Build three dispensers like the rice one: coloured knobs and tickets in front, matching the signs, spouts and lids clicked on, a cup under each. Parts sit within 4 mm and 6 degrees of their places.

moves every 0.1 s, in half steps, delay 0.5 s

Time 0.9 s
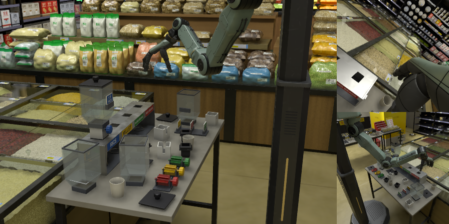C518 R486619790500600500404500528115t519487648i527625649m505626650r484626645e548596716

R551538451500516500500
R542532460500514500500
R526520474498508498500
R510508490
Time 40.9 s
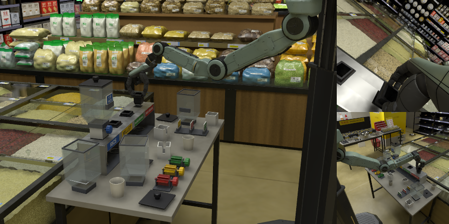C518 R460644768500600500405500530043t520523648i531585650m509586650r486552567e559600714

hold
R498504500
R494510502502502502500
R494516500
R498524500
R502528500
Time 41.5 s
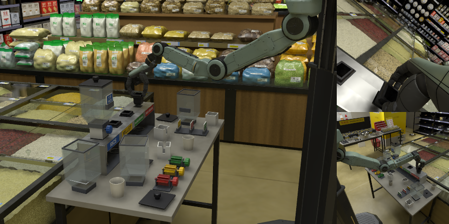C518 R460644768500600501405500530043t520523648i531585650m509586650r486552567e559600714

R502532500
R500530500
R500528498
R500522498
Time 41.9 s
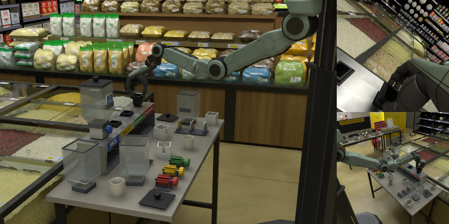C518 R459646768499600501405499531043t520523648i531585650m509586650r486552567e559601713

R500518500
R500516500
R502518500
R502524500
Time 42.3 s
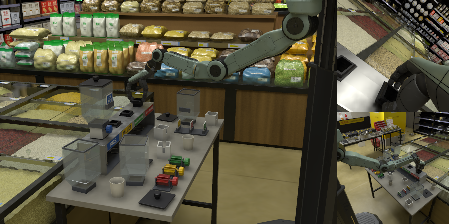C518 R459653768499600501405499531043t520523648i531585650m509586650r486552567e560601713

R502532500
R502540500
R502544498t502533492
R502546498
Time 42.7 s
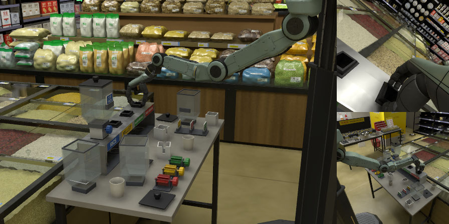C518 R459657768499600501405499531043t520523648i531585650m509586650r486552567e560602713

R502542498
R502530500
R502516500
R502504500
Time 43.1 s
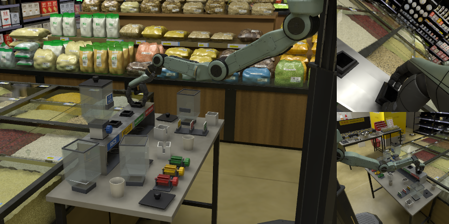C518 R459657768498600502405497531043t520523648i531584650m509585649r486552567e560601713

R502496498
R502494500
hold
hold
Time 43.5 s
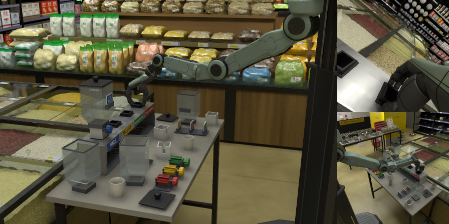C518 R459657768498600502405498531043t520522648i531584650m509585649r486552567e559601713

Rt501517497i499491498m499492497
Rt500499500i500499500m500499500
Ri500501500m500501500
hold
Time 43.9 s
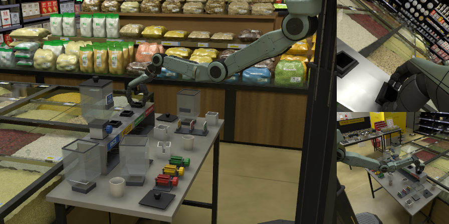C518 R459657768499600501405499531043t520523649i531584650m509586650r486552567e560602713

R502498498t500500499i500501500m500501500
Rt500499500m500502500
Rt500496500i500505500m500505500r500500501
Rt500494500i499510499m500508499r500498505
Rt500493500i499511500m500509500r500499506
R500500500t500496500i500507500r500499506
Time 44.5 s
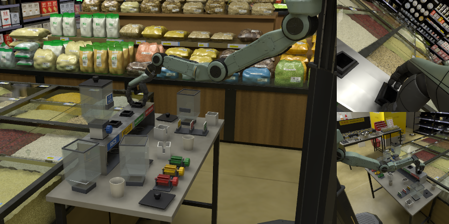C518 R459657768499600501405499531047t520521649i531586650m508587650r486552567e560602713

Ri500502500r500499506
Rr500499505
R500486500r500498504
R500460500r500499503
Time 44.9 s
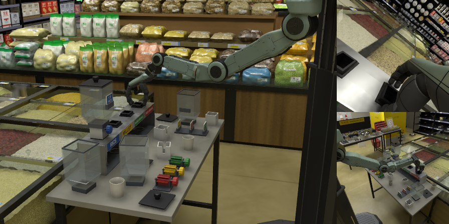C518 R459657768499600501405499531055t520518648i531592650m509592650r486551569e560602713

R494452480
R485466446
R475480418498500498500
R471484406498498498500
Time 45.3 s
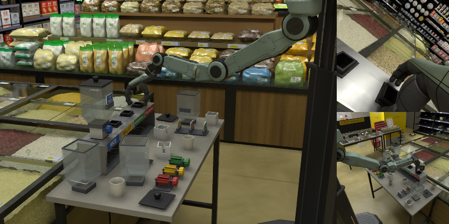C518 R459657768499600501405499531065t520514648i531598650m509598650r486549577e560602713

R471492404
R471504406498498498500
R475516416
R481524434
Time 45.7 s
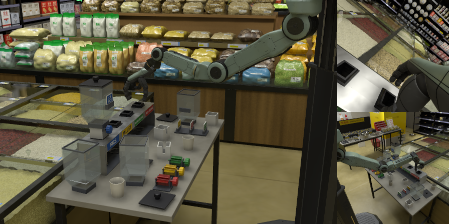C518 R458649763499600501405498531065t519514648i531598650m509598650r486548580e560604710

R488524458
R496512484
hold
R500498500
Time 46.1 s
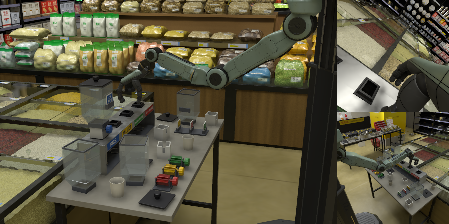C518 R451647742500600500404500530065t520514648i531598650m509598650r486548580e557608700

hold
hold
hold
hold
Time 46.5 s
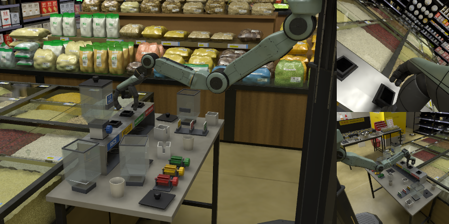C518 R449651732500600500404500529065t520514648i531598650m509598650r486548580e557610695

hold
R500512500500498500500t500504500i500496500m500496499
R498526500t500506500i500495500m500494499
R500528502i500495500m500495500
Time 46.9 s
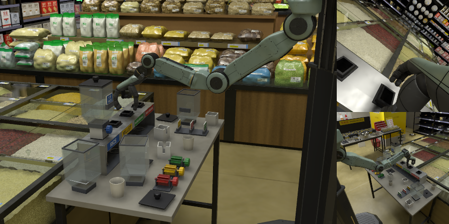C518 R449651732500600500404500529065t520514648i531598650m509598650r486548580e556610695

R500522500t500504500i500495500m500496500
R500512500t500504500i500495500m500496500
Ri500495500m500495500
Rt500504500i500495500m500495500
Rt500504500i500495500m500495500
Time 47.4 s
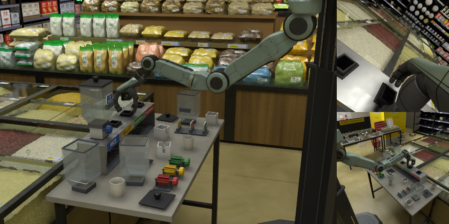C518 R448655732500600500404501528057t520518649i531594650m509594649r486548580e557610695

Rt500499500i500499500m499500500
Rt500511498i499495499m499495498r500500498
Rt501523495i499489498m499490497r500500496
Rt502531492i498484496m500485495
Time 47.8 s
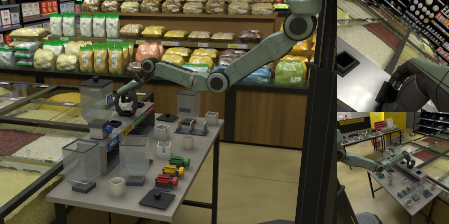C518 R448657732500600500404500528048t520522649i531588650m508589650r486548580e557611695

Rr500500496
Rt503531492i498483496m500483495r500500497
R502498500r500500497
R502496500r500501497
R500496500
Rr500501497
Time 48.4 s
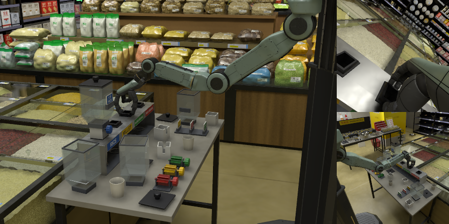C518 R448657732500600500404500528043t519525648i531587650m508588650r486549576e557611695

hold
Ri499484496r500501497
hold
hold
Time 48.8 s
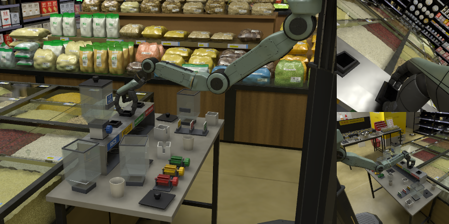C518 R448657732500600500404500529043t519525648i530586650m508588650r486549572e557611695

R502470500
R500444500
R500438500500502500500
R500448498502504498500
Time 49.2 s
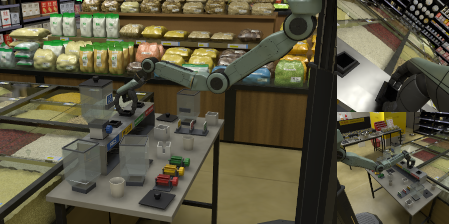C518 R448656732500600500404500529043t519525648i531586650m508588650r486550569e557610695

R498472498502504498500
hold
hold
hold
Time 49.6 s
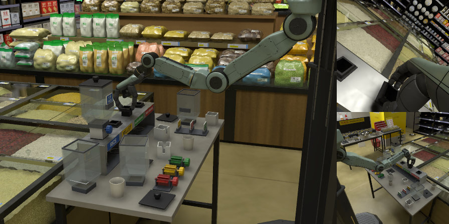C518 R448649732500600500404500529043t519525648i531586650m509588650r486551568e556610695

R502498500
hold
R500502500
R500508500502500498500
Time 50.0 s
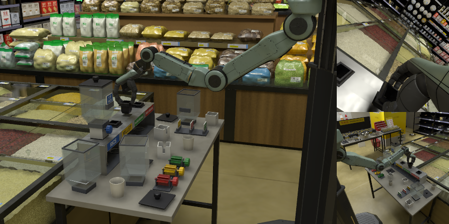C518 R448644732501600501405501531043t519525648i531586650m509588650r486551568e555608695

R500514500
R500520498502502500500
R500526498
R500530500500500500500t504531492m499482494r500501499
